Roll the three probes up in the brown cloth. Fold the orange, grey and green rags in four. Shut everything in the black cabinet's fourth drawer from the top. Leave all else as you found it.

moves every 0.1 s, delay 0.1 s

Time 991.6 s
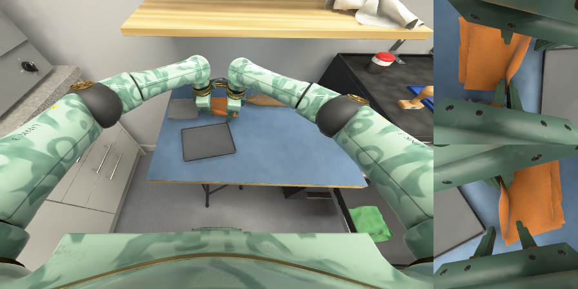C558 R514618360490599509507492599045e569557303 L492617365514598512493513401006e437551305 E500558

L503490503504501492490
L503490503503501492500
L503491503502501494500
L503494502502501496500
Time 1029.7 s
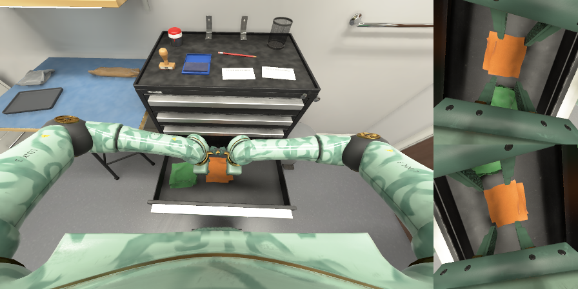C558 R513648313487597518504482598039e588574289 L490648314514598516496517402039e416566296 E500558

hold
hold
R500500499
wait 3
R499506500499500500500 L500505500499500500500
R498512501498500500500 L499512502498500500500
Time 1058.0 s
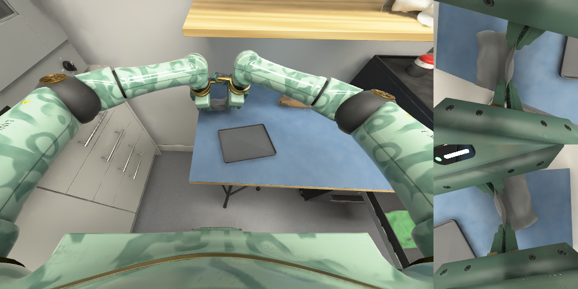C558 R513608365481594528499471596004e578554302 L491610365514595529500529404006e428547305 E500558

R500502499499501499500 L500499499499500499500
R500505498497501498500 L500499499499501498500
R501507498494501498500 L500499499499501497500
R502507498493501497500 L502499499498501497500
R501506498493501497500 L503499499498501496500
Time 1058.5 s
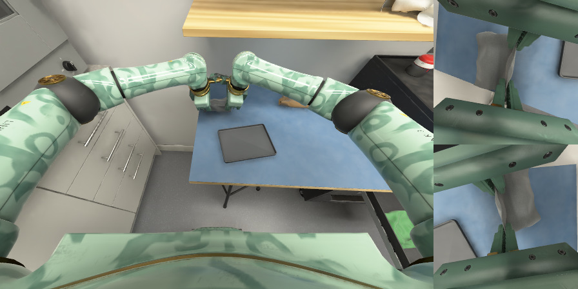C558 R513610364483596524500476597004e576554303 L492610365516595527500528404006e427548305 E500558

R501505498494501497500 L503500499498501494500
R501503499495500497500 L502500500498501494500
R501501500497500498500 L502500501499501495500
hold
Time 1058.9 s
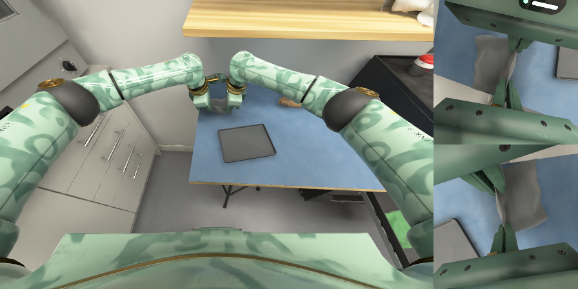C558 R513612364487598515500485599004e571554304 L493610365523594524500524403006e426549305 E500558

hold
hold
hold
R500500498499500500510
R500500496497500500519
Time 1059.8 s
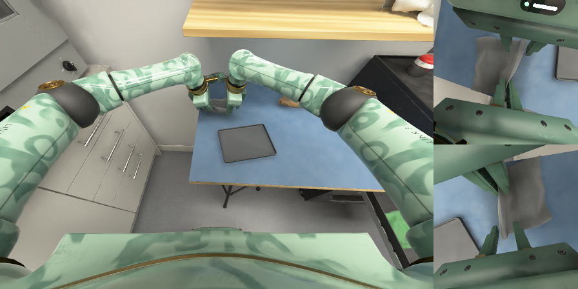C558 R513613362488599511500489599031e570553304 L493610365526594524501524403006e425550304 E500558

R500499494499500500500
R500499494499500500505
R500499495
hold
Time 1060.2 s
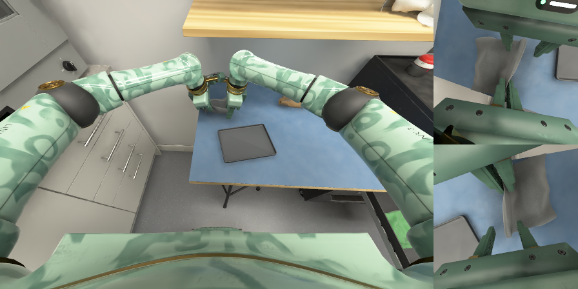C558 R514612360488599509500491600046e571553304 L493610365526594524501524403006e425550304 E500558

R500500498
hold
hold
hold
R501501501500500500497
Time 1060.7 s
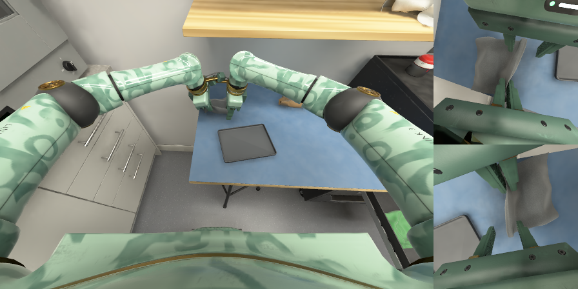C558 R514613359488599509500491600046e572554304 L493610365526594524501524403006e425550304 E500558

R501503502500499500495
R501505503
R500507503
R500507501
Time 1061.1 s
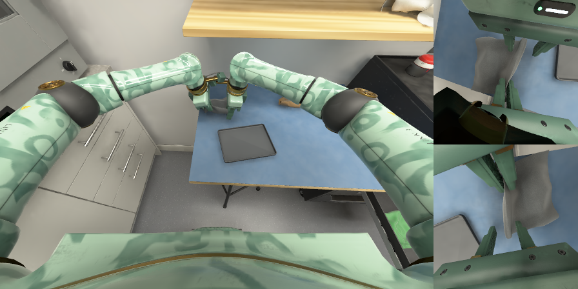C558 R514614360488599509499491600041e571554303 L493610365526594524501524403006e425550304 E500558

R500505500
hold
R500500500
R500500500500500499500
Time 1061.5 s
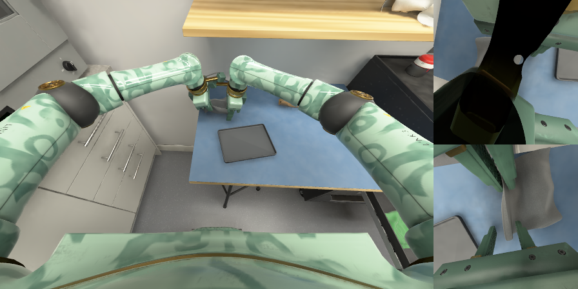C558 R514616361487599509499491600041e570555303 L493610365526594524500524403006e425550304 E500558

hold
R500499499
hold
hold
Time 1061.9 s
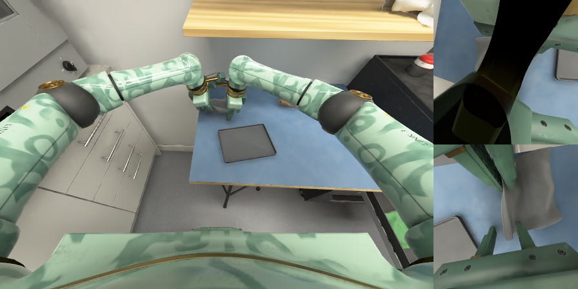C558 R514617361488599508499491600041e569555303 L493610365526594524500524403006e425550304 E500558

R500500500
hold
R500501499
R500501499
R500502499
hold
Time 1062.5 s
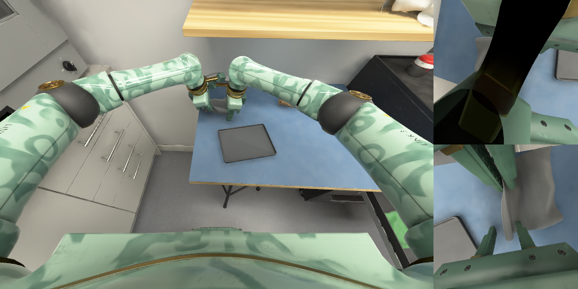C558 R514617361488599509499491600041e569556303 L493610365526594524500524403006e425550304 E500558

R500501500
R500501500
R500501499
hold
hold
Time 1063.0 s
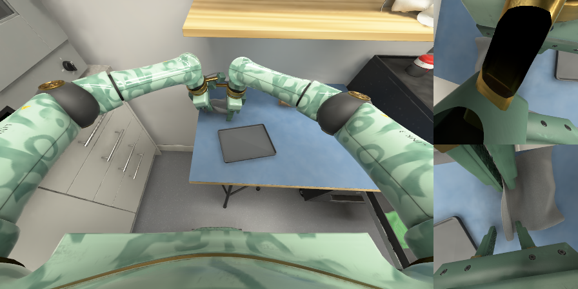C558 R514618361488599508499491600041e569556303 L493610365526594524501524403006e425550304 E500558

R500501500500500501492
R500501502501501501500
R500501504501501501488
R500501504502500500500
R499500504502500500495
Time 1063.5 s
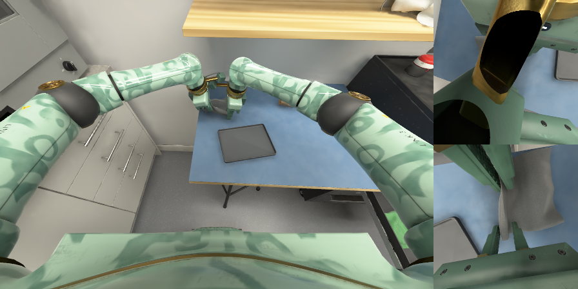C558 R514618362487599509500491600028e569556303 L493610365526594524500524403006e425550305 E500558

R499501504
R500501504501500500493
R500500503501500500500
R500500503501500500496
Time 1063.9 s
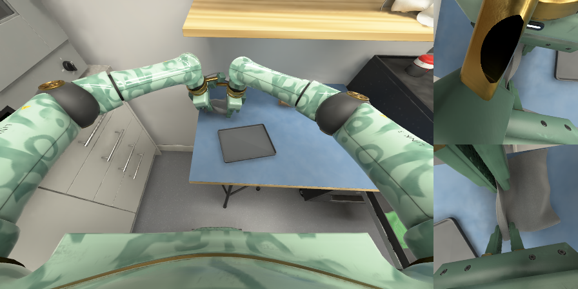C558 R514618363488599510500489599017e568556303 L493610365526594524500524403006e425550305 E500558

R499500503
R500500502501500500493
R500501502501500500493
R500501501500500500495
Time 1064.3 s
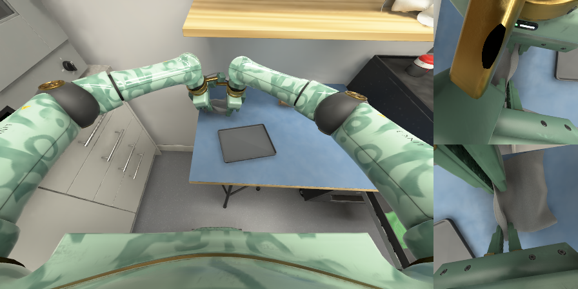C558 R514618364488599511500488599011e568556303 L493610365526594524501524403006e425550304 E500558

R500501501500500500495
R500501501500500501495
hold
hold
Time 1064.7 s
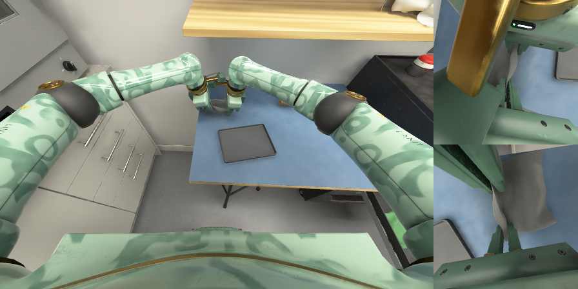C558 R514618365487599512500488599011e567556303 L493610365526594524501524403006e425550304 E500558

hold
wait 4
R500499500501501500500 L500500499500500501500
R500497500503501500500 L499500499500500502500
R499493500504500500500 L499499500501500503500
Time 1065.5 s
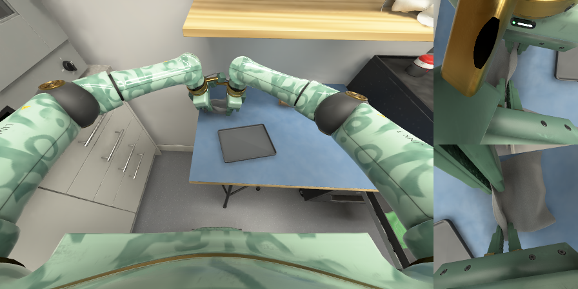C558 R514618365487598513501487599011e568556303 L493610365525594524500524403006e426550304 E500558

R499490500505500501500 L499498500501500503500
R499489501506500501500 L499498500502499503500
R499489501507499501500 L499497500502499503500
R499489501507499502500 L499497500503499504500
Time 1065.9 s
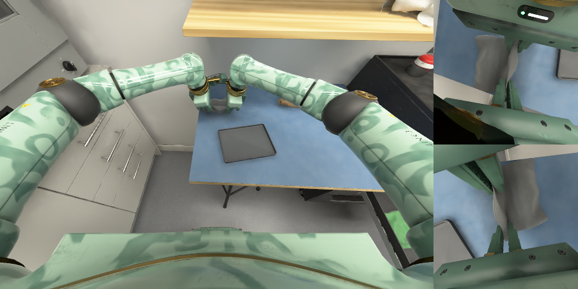C558 R513614365486597521500479598011e571555303 L493610365521594526500526404006e426549305 E500558

R500490501507500503500 L498496500503499503500
R500491501506500502500 L498497500503499503500
R499493501504499501500 L498497500
L500498500501500501500
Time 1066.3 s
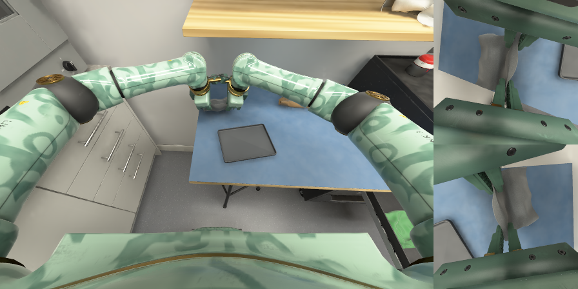C558 R513610366484594530500470595011e576555302 L492609365516594530500530405006e426547305 E500558

R500499500501500501500
hold
hold
R500497499502500499500 L500497500502500500500
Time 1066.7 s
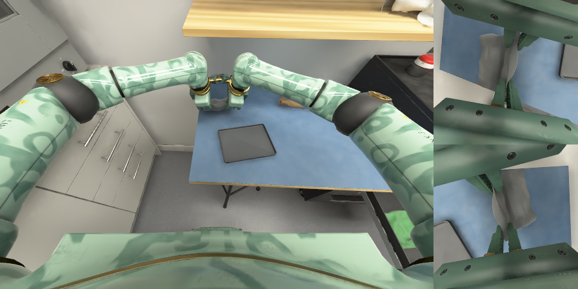C558 R513609366483594531500469595011e577555302 L492608365516594530500531405006e427547305 E500558

R500494500504500499500 L500495500505500500500
R500491501507500500500 L499492501508500500500
R499488501509500500500 L499490502509500500495
R500487500511500500500 L500488501510500500500
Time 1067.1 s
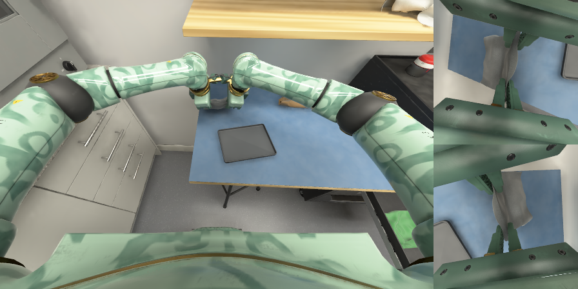C558 R513607366483591538500462592011e579555302 L492606366516591538500538408006e425547305 E500558

R500486500511500499500 L500487501511500500500
R499486500510501499500 L500486501511500500500
R499484500510501500500 L500485501511500500500
R499483499511500500500 L499484500511500500500e492493499
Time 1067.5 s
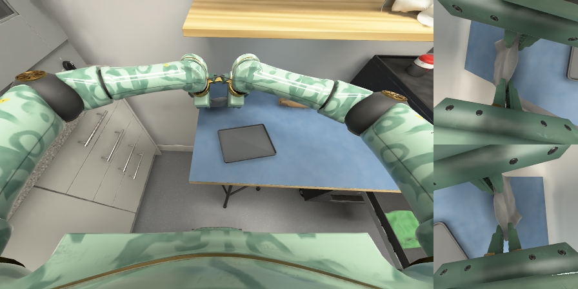C558 R513601367485584552500448585011e583554301 L492600367516584552500552415004e421545304 E500558

R500482498511500500500 L500483499511500500500
R500481497511500500500 L499481498511500500500
R499481497510500500500 L499481497510500500500
R499483498508500500500 L499483497508500500500
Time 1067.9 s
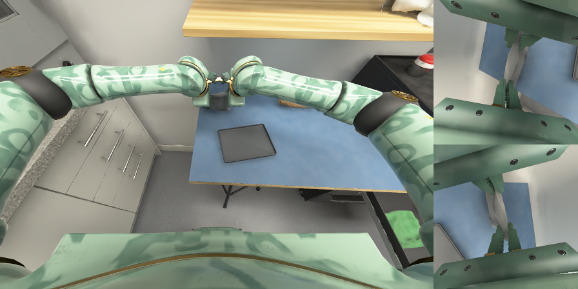C558 R513593366485575564500435576010e586553300 L491593366516575564500565424004e417543304 E500558

R499488498506500500500 L499487498506500500500
R499493499504500500500 L500493499504500500500
hold
hold
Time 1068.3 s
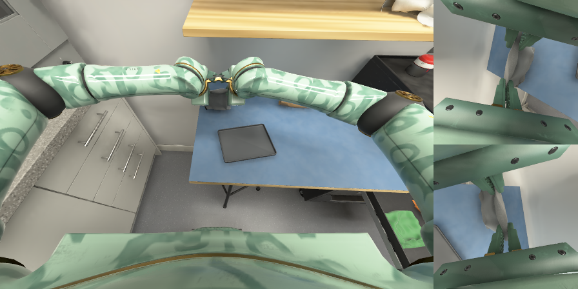C558 R513589366485570570500429571010e587553300 L491589366516570570500571429004e415542303 E500558

R500500499
L500499499
hold
hold
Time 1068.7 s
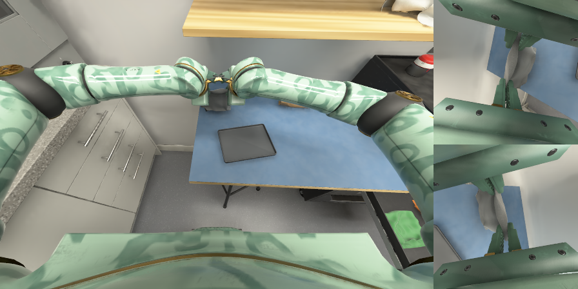C558 R513589366485570570500429571010e587553300 L491589365516570570500571429004e415542303 E500558

hold
hold
hold
hold
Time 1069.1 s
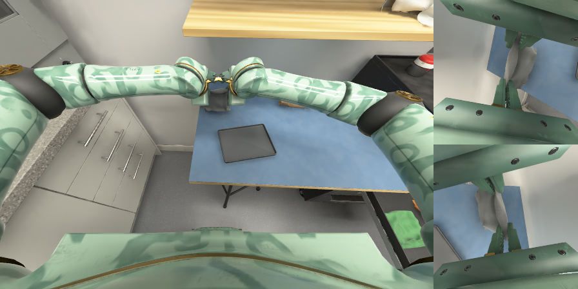C558 R513589366485570570500429571010e587553300 L491589365516570570500571429004e415542303 E500558

hold
hold
R500495494499500500500 L499495494
R499491487498500500500 L499491487499500500500
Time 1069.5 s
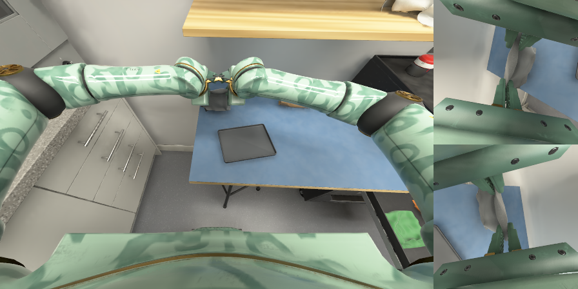C558 R513589365485570570500429571010e587553299 L491589365516570570500571429004e415542303 E500558

R499486480497500500500 L498486480497500500500
R499485475496500500500e505487501 L497485476496500500500
R499488473494500500500 L497488474494500500500
R498492473491500499500 L498492473491499500500
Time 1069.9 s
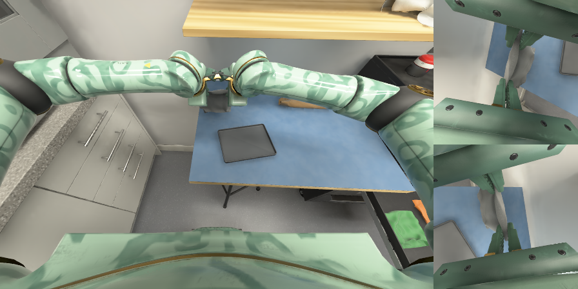C558 R512584357484573566500433574010e589550300 L490583357516573567500568426004e412538302 E500558

R498496473489500499500 L499495473489499501500
R499497473487499500500 L499497473487500501500
R500498472486500500500 L499497473486500500500
R499498473486500500500 L499498473486500500500
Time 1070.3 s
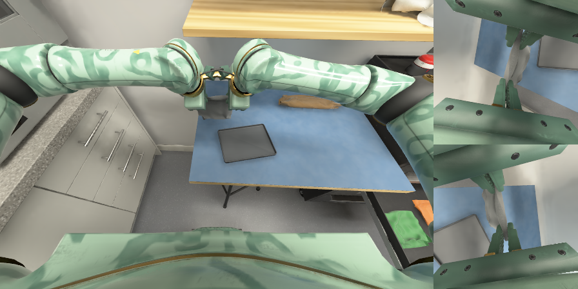C558 R511582345484583554500446584010e590545300 L490581345516583554500555416004e411534302 E500558

R499499474486500499500 L498499475486500500500
R499499475486500499500 L499500475486500500500
R499500476486500500500 L499500476486500500500
R499500478486500500500 L499500477486500501500
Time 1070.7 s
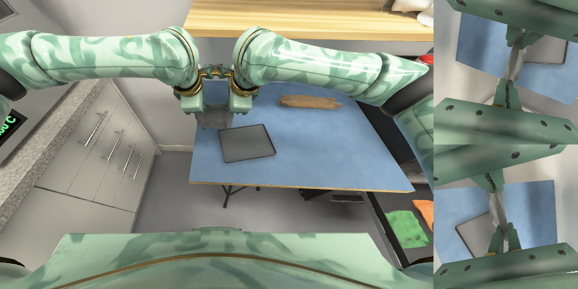C558 R511581335484592537500463593010e590540301 L489581335516592537500537407004e410530302 E500558

R499501479486500500500 L499500479486500501500
R499501480486500500500 L499501480486500500500
R500500480486500500500 L499501481486500500500
R500500481487500500500 L499500482487500500500
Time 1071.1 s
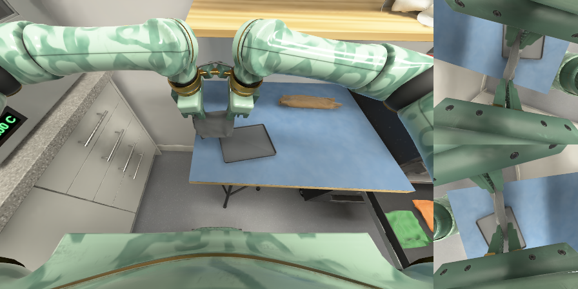C558 R510582326484597518500482598010e589537301 L489582326516597518500518402004e410527301 E500558

R500500485489500500500 L500500485489500500500
R500499490492500499500 L500500490492500500500
R500499495 L500500495
R500499499499500500500
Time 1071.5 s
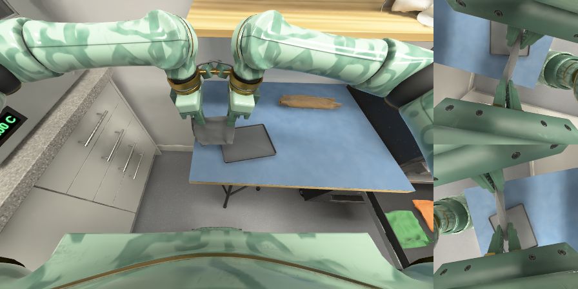C558 R510582321485599504500496600010e588536302 L489582321516599504500504400004e410527302 E500558

R500500499
L500499499
hold
hold
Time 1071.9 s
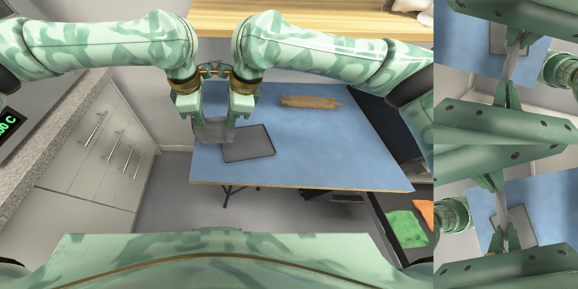C558 R510582320484599503500497600010e588536302 L489582321516599504500504400004e410527302 E500558

hold
L500500499499500500500
hold
hold
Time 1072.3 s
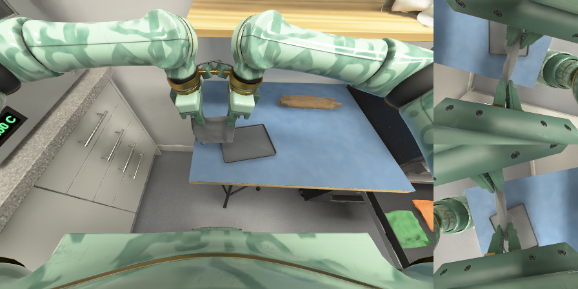C558 R510582320484599503500497600010e588536302 L489582321516599503500503400004e410527302 E500558

hold
hold
hold
hold
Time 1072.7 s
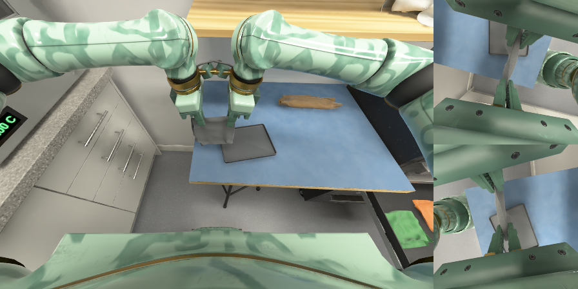C558 R510582320484599503500497600010e588536302 L489582321516599503500503400004e410527302 E500558

hold
hold
hold
hold
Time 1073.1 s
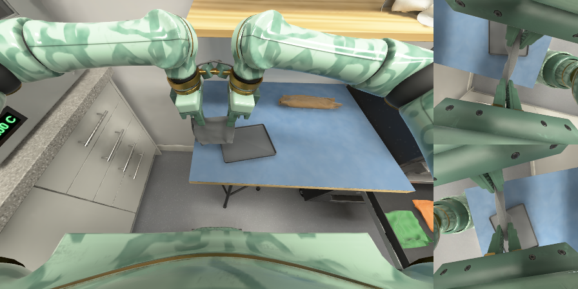C558 R510582320484599503500497600010e588536302 L489582321516599503500503400004e410527302 E500558

hold
B499499500
B498496500
B496491500
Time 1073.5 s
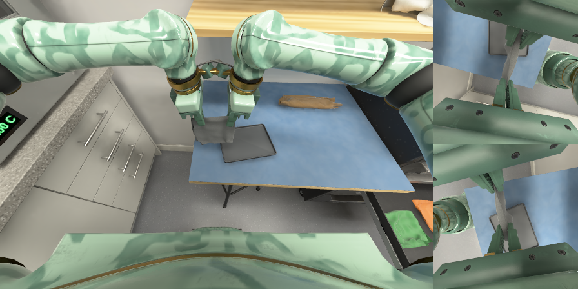C558 R510582320484599503500497600010e588536302 L489582320516599503500503400004e410527302 E500558

B494487500
L501499499 B493483500
B491478500
B489474501
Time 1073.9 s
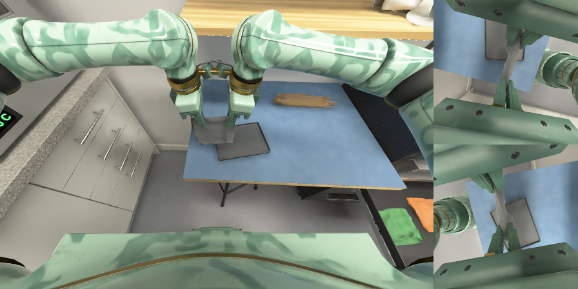C558 R510582320484599503500497600010e587536302 L489582321516599503500503400004e409527302 E500558

B487471500
B485467500
B484464500
B482461501
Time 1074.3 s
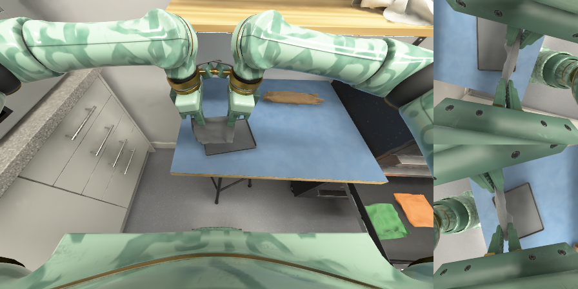C558 R510582320484599503500497600010e587536303 L489582321516599503500503400004e409527302 E500558

B481458501
B480455500
B479453500
B478451500
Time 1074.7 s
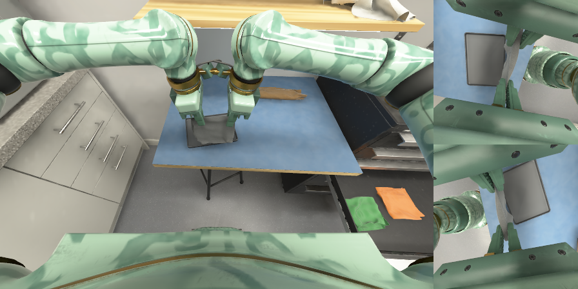C558 R510582320484599503500497600010e586536303 L489582321516599503500503400004e408527303 E500558

B478450500
B477448501
B476446501
B476446500
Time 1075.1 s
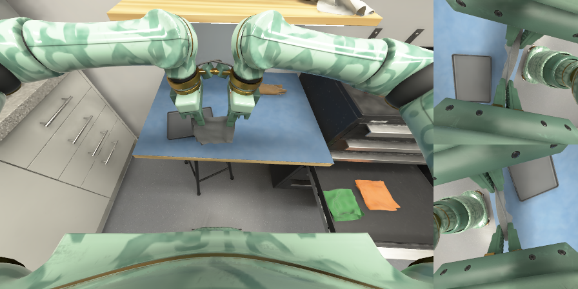C558 R510582320484599503500497600010e586536303 L489582321516599503500503400004e408527303 E500558

B476446500
B476446501
B476446501
B476447500
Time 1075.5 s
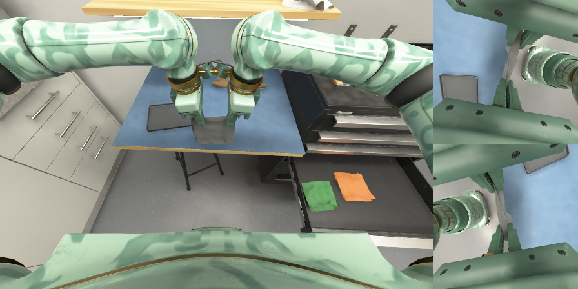C558 R510582320484599503500497600010e586536303 L489582321516599503500503400004e407527303 E500558

B477447500
B478449500
B478452500
B479454501
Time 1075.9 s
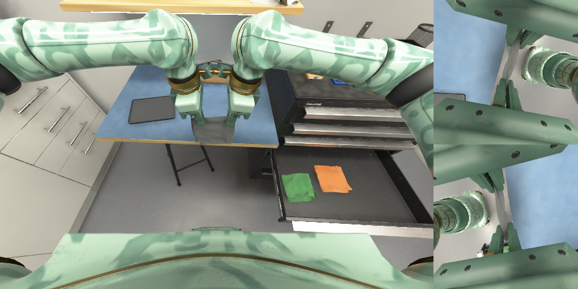C558 R510582320484599503500497600010e586536303 L489582321516599503500503400004e407527303 E500558

B480455501
B481458500
B483461500
B484464500
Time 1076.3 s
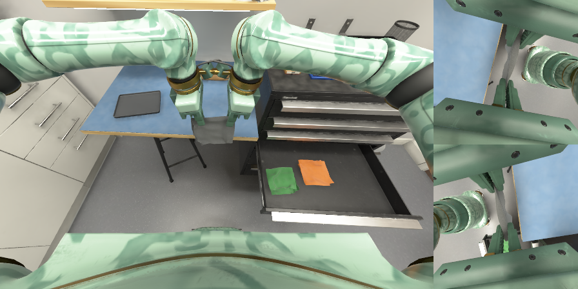C558 R510582320484599503500497600010e586536303 L489582321516599503500503400004e408527303 E500558

B485467500
B487471500
B489475500
B490478500
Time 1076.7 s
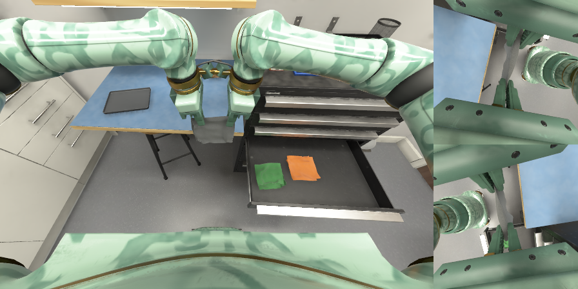C558 R510582321484599504500496600010e587536303 L489582321516599503500503400004e408527302 E500558

B492483501
B494487500
B496491500
hold
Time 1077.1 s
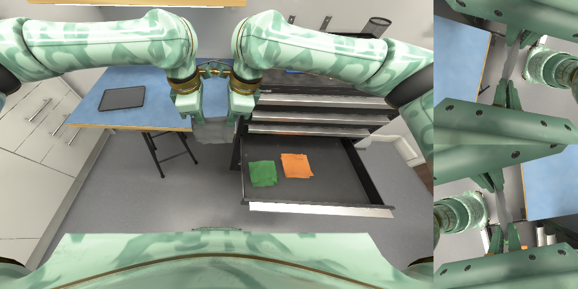C558 R510582321484599503500497600010e588536302 L489582321516599503500503400004e410527302 E500558

B500497500
B500494500
B500488500
B500482499
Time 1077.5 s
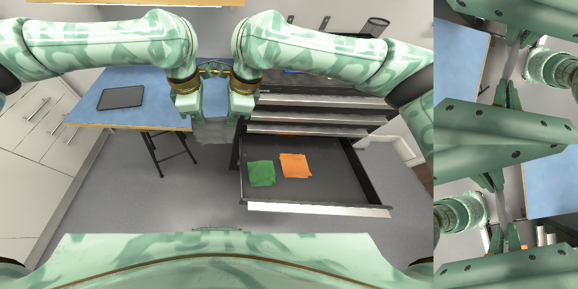C558 R510582320485599503500497600010e588536302 L489582321516599503500503400004e410527301 E500558

B500476499
B500471500
B500465500
B500460499
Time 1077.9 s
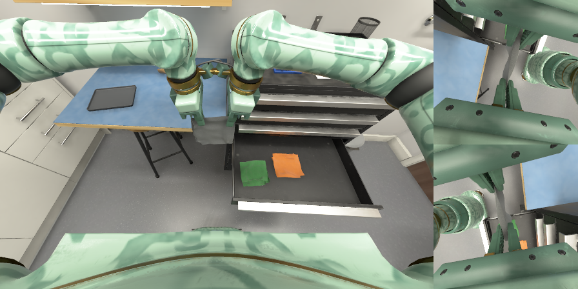C558 R510582320484599503500497600010e587536302 L489582321516599503500503400004e409527302 E500558

B500456499
B500451499
B500447499
B500442499
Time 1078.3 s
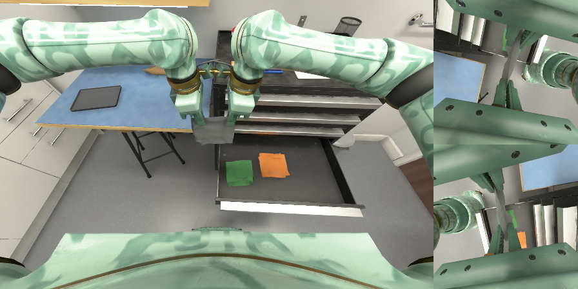C558 R510582320485599503500497600010e586536302 L489582321516599503500503400004e408527302 E500558

B500440498
B499438498
B499434499
B500433499
